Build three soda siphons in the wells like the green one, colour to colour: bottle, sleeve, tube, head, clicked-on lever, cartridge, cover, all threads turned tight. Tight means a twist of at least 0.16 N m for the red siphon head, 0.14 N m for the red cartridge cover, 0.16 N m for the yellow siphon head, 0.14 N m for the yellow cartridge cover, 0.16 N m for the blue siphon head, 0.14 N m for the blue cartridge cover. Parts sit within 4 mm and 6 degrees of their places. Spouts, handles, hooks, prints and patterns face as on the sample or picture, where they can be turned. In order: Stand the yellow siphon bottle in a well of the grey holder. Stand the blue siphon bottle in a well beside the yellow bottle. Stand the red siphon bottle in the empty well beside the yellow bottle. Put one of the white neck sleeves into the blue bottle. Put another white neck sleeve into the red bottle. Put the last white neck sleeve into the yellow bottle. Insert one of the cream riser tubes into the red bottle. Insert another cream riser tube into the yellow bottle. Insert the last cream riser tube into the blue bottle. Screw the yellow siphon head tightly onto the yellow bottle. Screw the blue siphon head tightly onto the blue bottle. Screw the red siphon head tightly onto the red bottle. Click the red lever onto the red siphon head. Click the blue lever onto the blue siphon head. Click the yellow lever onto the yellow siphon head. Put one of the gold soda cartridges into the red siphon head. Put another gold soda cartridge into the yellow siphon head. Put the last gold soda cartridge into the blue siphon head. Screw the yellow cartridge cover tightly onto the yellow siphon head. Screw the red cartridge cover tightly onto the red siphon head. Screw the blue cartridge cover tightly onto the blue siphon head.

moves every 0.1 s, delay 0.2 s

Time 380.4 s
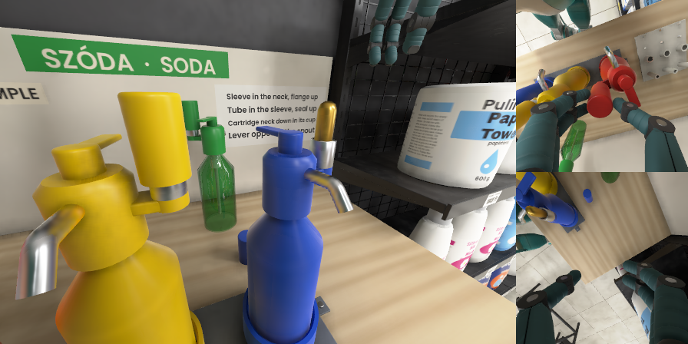C522 R545481324500600500518500598059t500461645i512538647m488537647e598440274 L445497270500600500400500501029t500523645i512477647m488477646e377426242

L500502500500518500500t500472487i500522492m500521492
L500503501500535500500t500474488i500520492e501501502
L500503501500545500500i500521493
L500503501500551500500t500477490i500520493m500519493
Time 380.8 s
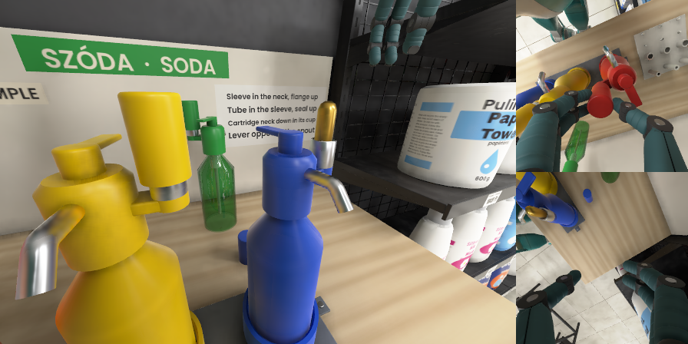C522 R545481324500600500518500598059t500461645i512538647m488537647e599440274 L445497270500600500404500527024t500520644i512479646m488479646e376426242

L500504500499553500500
L500504500499553500500m500518494e500502502
L500505500500553500500t500478491i500519494
L500505500500553500500
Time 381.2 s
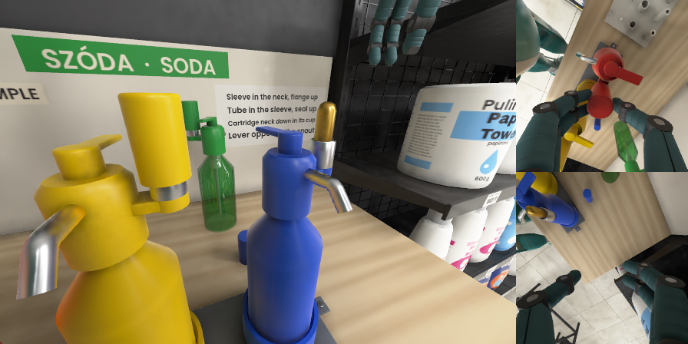C522 R545481324500600500518500598059t500461645i512538647m488537647e598440274 L445497271500600500440500580024t500520644i512479646m488479646e376427243

L500505500500553500500
L500505499499553500500
L499505499499553500500e499504502
L499505499500553500500e499503501
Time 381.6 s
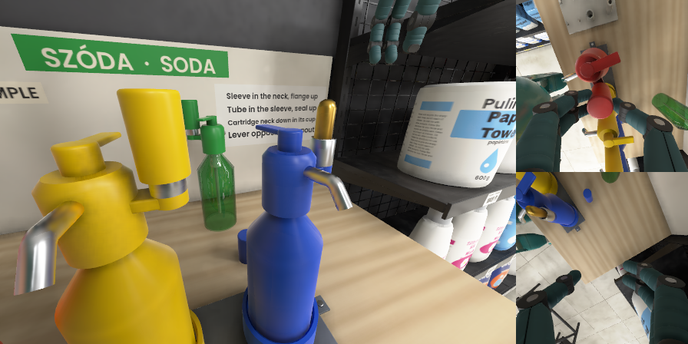C522 R545481324500600500518500598059t500461645i512538647m488537647e599440274 L445497271500600500523500597024t500520644i512479646m488479646e376429244

L499505499500548500500e498503501
L499505500500540500500
L499505500500524500500
L499505500499510500500
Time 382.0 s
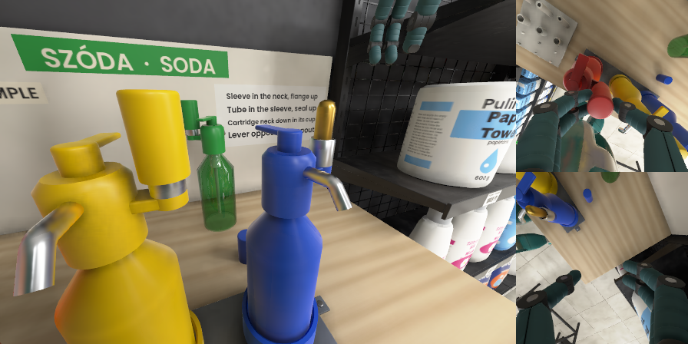C522 R545481324500600500518500598059t500461645i512538647m488537647e598440274 L445497270500600500575500566024t500520644i512479646m488479646e375430245

hold
hold
L499502499500503500500
L500500498500506500500
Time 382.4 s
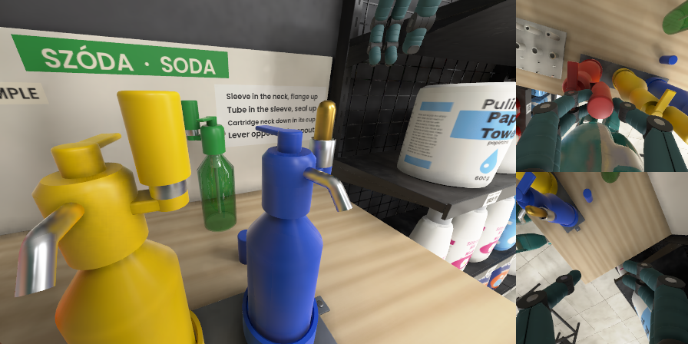C522 R545481324500600500518500598059t500461645i512538647m488537647e598440274 L446497270500600500584500555024t500520644i512479646m488479645e375430245

L501500498500509500500
L502501498500510500500
L502501498t500479492i500518494m500517495
Lm500516495
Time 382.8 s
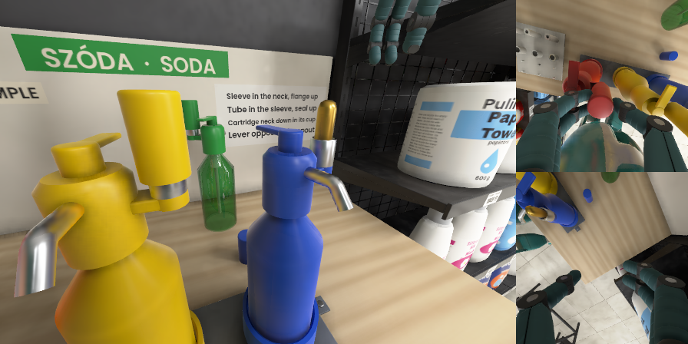C522 R545481324500600500518500598059t500461645i512538647m488537647e599440274 L446497270500600500588500547024t500521644i512479646m488479646e376430245

L500501500500501500500t500480492i500517494
hold
Lt500485494i500512496m500512496
L500500500t500495499i500504499m500504499
Lt500501500i500499500m500499500
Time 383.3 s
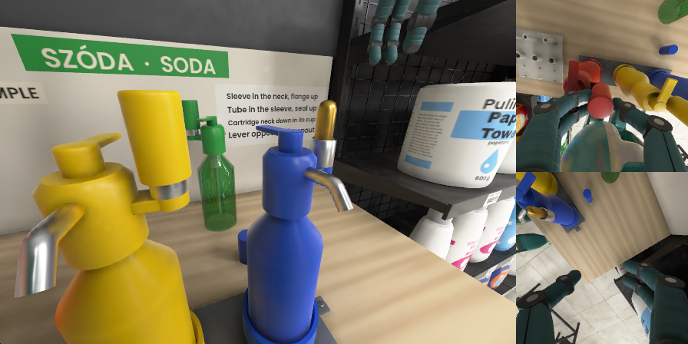C522 R545481324500600500518500598059t500461645i512538647m488537647e599440274 L446497269500600500590500544027t500522645i512478646m488478646e376430245

Lt500502500i500498500m500498500
Lt500503500i500497500m500497500
Lt500504500i500496500m500496500
Lt500508500i500493500m500492500
Lm500492500
L500493500m500493500
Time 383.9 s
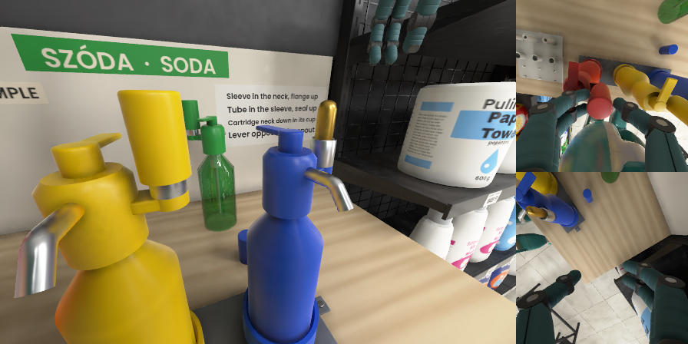C522 R545481324500600500518500598059t500461645i512538647m488537647e599440274 L446497269500600500590500544037t500527645i512473646m488473646e376430245

L500484500m500498500
L500478501m500501500
L500477500
L500483500
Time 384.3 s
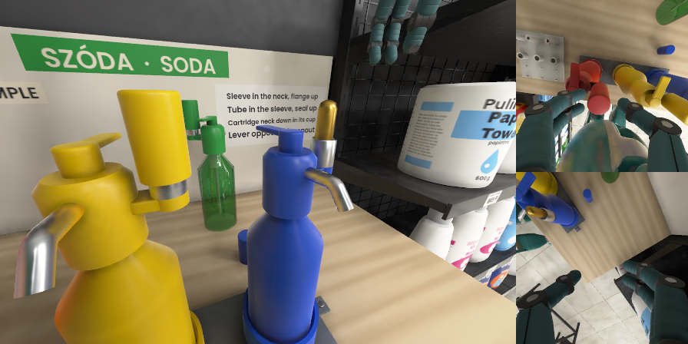C522 R545481324500600500518500598059t500461645i512538647m488537647e599440274 L446491269500600500590500544046t500531645i512469646m488468646e376429244

L500491500
hold
hold
hold
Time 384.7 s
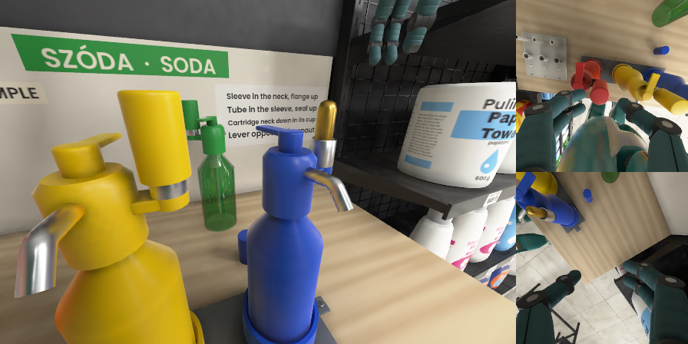C522 R545481324500600500518500598059t500461645i512538647m488537647e599440274 L446486269500600500590500544045t500531645i512469646m488469646e376427243

R505496496 L507499508500497500500t500503500i500498500m500498500
R512492490 L515499517500492500500e515493517
R524492482 L525503527500487500500e525491528
R532495475 L533508536500482500500e534492536
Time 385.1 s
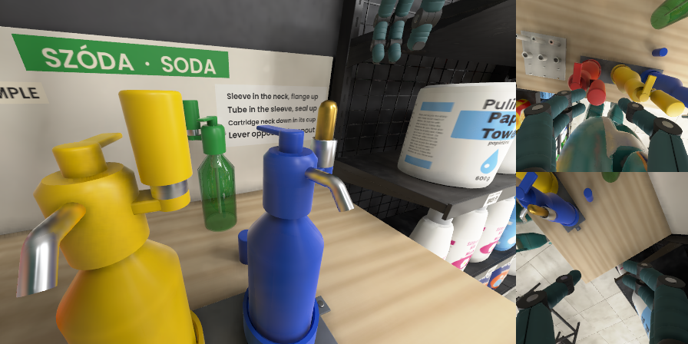C522 R548479322500600500518500598059t500461645i512538647m488537647e601439272 L449486272500600500587500549048t500533645i512468646m488468646e379426247

R537501471 L538513542500479500500
R536502472 L540514544501479500500
R528504478 L540517545501478500500
R519507485 L539519544501478500500
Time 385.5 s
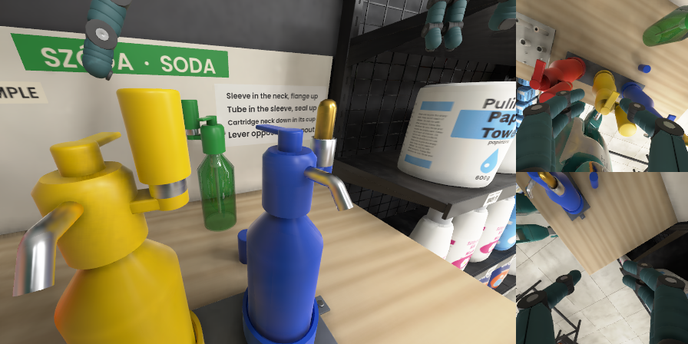C522 R562478310500600500518500598059t500461645i512538647m488537647e614439260 L465490289500600499570501572049t500534645i512467646m488467646e395424263

R509506493 L537526542501479500500
R503504498 L535533539501481500500
L530541535501483500500e540519524
L526547530501486500500
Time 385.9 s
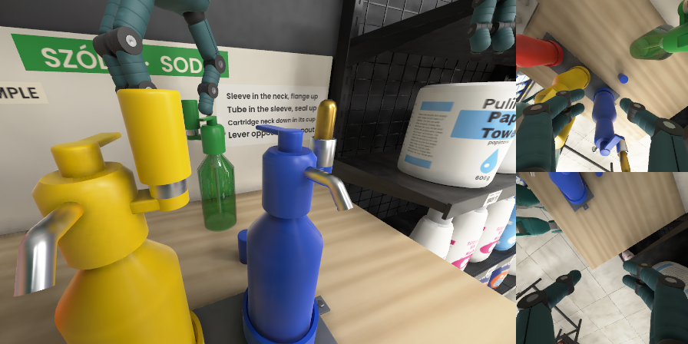C522 R567481306500600500518500598059t500461645i512538647m488537647e619440255 L481501307499600499545501590049t500534645i512467646m488467646e414429277

L521553523501489499500
L516557518501491499500
L510559512501494500500
L507558508501496500500
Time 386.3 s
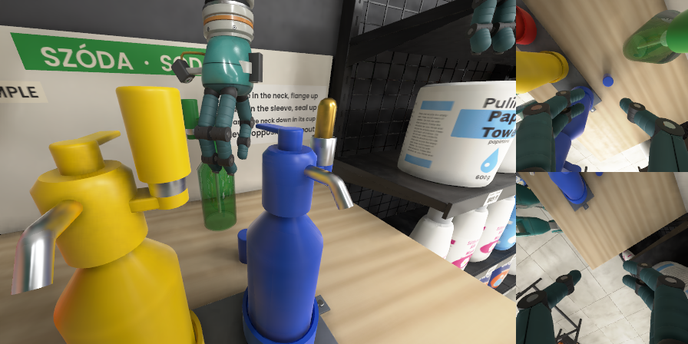C522 R568480306500600500518500598059t500461645i512538647m488537647e619440255 L490523318500600499528501596050t500534645i512467646m488467646e428441285

L504548504
L501535502
L500520501
L500509500
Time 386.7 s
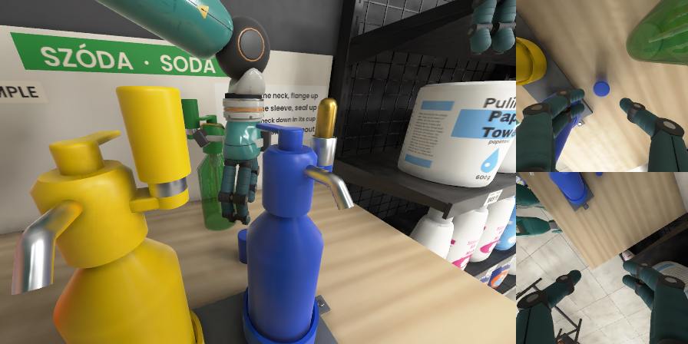C522 R568480306500600500518500598059t500461645i512538647m488537647e619440255 L493543320499600500524500597050t500534645i512467646m488467646e433454288

hold
L500501500
hold
hold
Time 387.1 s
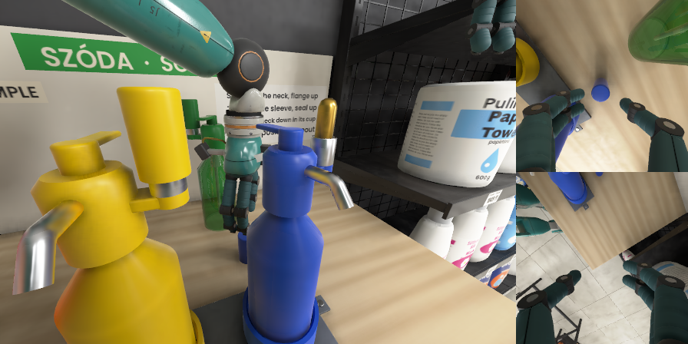C522 R568481306500600500518500598059t500461645i512538647m488537647e619440255 L493546321500600500524500597050t500534645i512467646m488467646e433456288

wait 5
L501507499
L502515498
L501521498500499500500
L501522499
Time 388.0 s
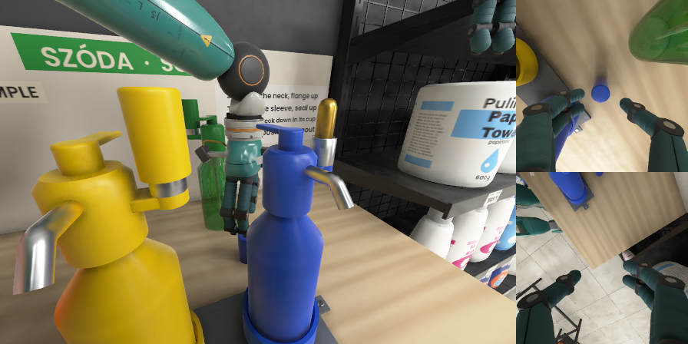C522 R567481306500600500518500598059t500461645i512538647m488537647e619440255 L493549320500600500524500597050t500534645i512467646m488467646e434457289

L500520500
L500516500t500497500i500504500m500504500e505508500
L500510500t500489500i500512500m500511500e503504499
Lm500511500e501502499
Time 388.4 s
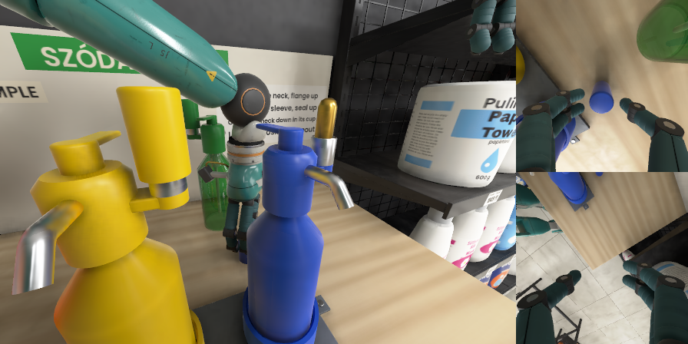C522 R567481306500600500518500598059t500461645i512538647m488537647e619440255 L493557320500600500523500597049t500534645i512468646m488468646e436462289

Lt500496500i500501500m500503500
Lt500494499i500505499m500505499
Lt500485496i500512497m500511497
L500500500t500477491i500520494m500519494
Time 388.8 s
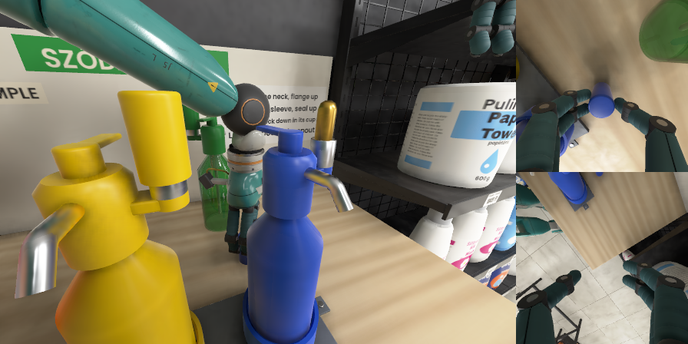C522 R568481306500600500518500598059t500461645i512538647m488537647e619440255 L493559320500600500523500597029t500524645i512477646m488477646e436464289

Lt500478490i500519493m500518494
Lt500477490i500520493m500518494
hold
hold
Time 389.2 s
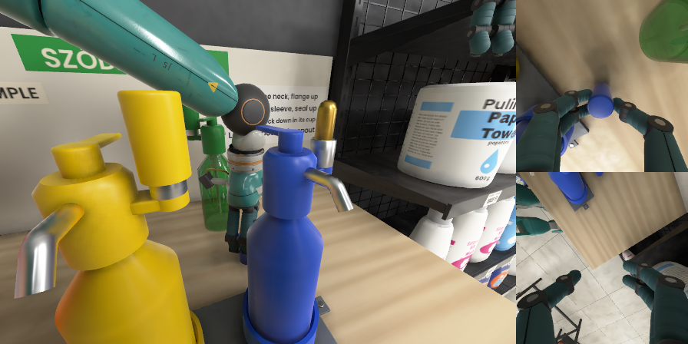C522 R567481306500600500518500598059t500461645i512538647m488537647e619440255 L493559320500600500523500597025t500521644i512479646m488479646e436464289

L500490500
L500478500
L501466500
L501457500
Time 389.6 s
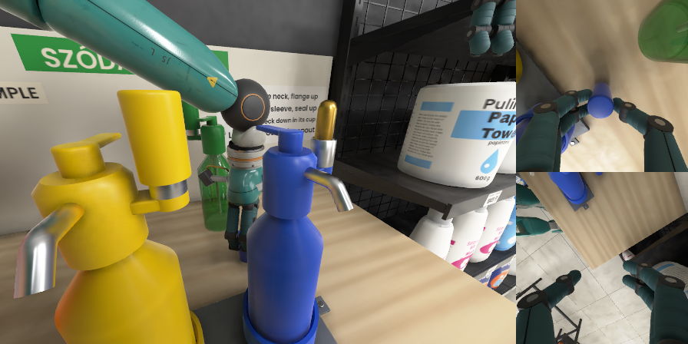C522 R567481306500600500518500598059t500461645i512538647m488537647e619440255 L493554320500600500523500597024t500521644i512479646m488480646e435461289

L501452500499499500500
L502449500499497500500
L504449499500496500500t500479491
L505448499500496500500e500470493
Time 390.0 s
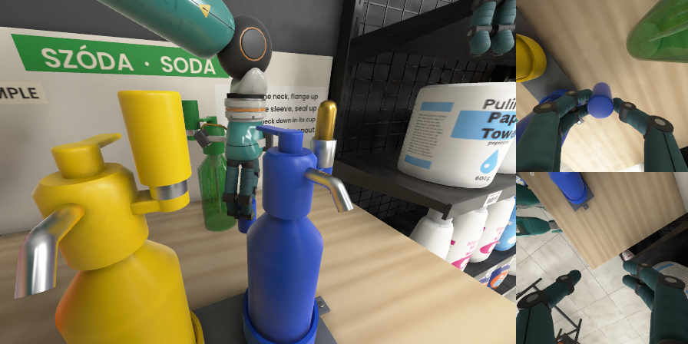C522 R568481306500600500518500598059t500461645i512538647m488537647e619440255 L494535320500600500522500598024t500521644i512479646m488480646e432449287

L506449499499494500500e502470492
L508450498499492500500
L510450498500489500500
L512450497500487500500
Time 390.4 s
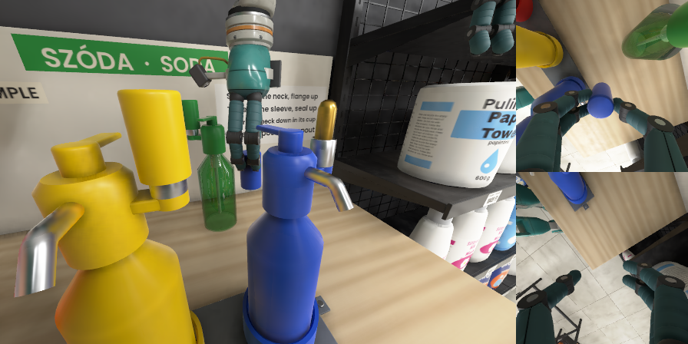C522 R567481306500600499518501598059t500461645i512538647m488537647e619440255 L496512319500600500513500599024t500521644i512479646m488480646e433436284

L516452494500483500500
L520455491500477500500
L524460485500469500500
L527467478500462501500
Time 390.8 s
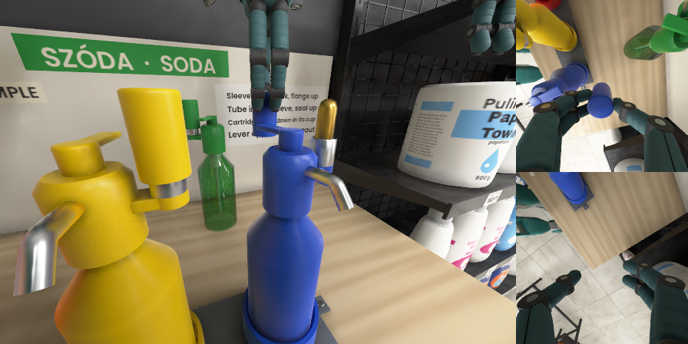C522 R567481306500600500518500598059t500461645i512538647m488537647e619440255 L504489316501600500481500598024t500521644i512479646m488480646e438426280

L526474472500459501500
L523479469500458500500
L516487471500464500500
R499500500 L509493476500473500500e507482486
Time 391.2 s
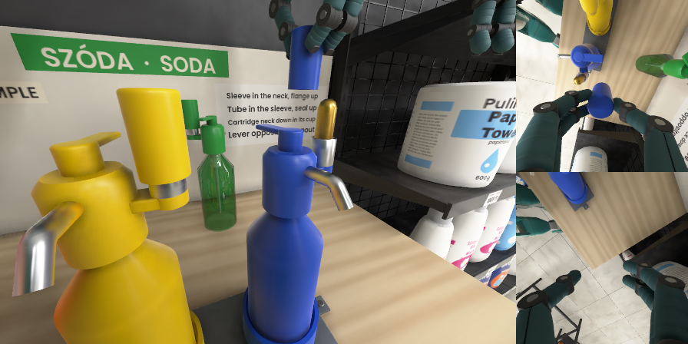C522 R568481306500600500518500598059t500461645i512538647m488537647e619440255 L515479304500600500429500571024t500521644i512479646m488480646e446416273

L505499486500484500500
L502501495
hold
L500500500499500499500
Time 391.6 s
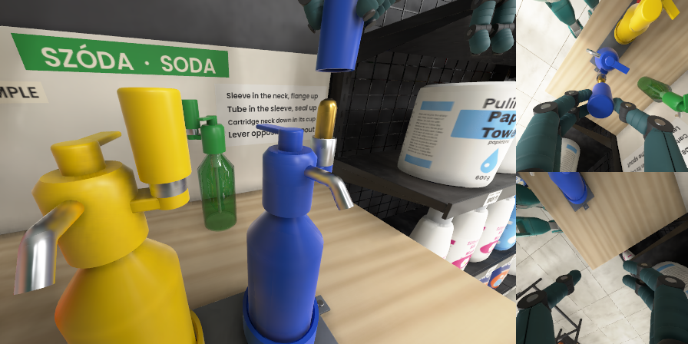C522 R567481306500600500518500598059t500461645i512538647m488537647e619440255 L517478298500600500417499556024t500521644i512479646m488480646e448411269

hold
L500500500500500500500
L499501500
L498507497
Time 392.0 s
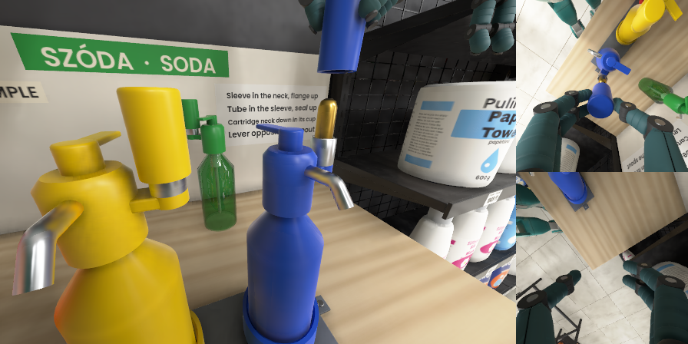C522 R567481306500600500518500598059t500461645i512538647m488537647e619440255 L517478298500600500417500555024t500521644i512479646m488480646e448411270

L497513494
L497515495
L498515498
L499517500
